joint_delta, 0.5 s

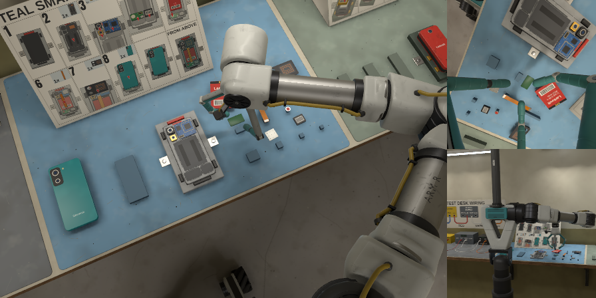R joints 71 63 -79 121 78 -88 57, 497 -292 38, 0 0 -100, 100 1 0, 49, tips 0 -31 168, 27 15 168, -26 15 168. Torso joints 360. Base. Camera 115 -80 993, 33 -14 -93, -42 -91 -1

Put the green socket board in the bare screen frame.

R481496492490479519507501t500500500i500500500m500500500 B500500500
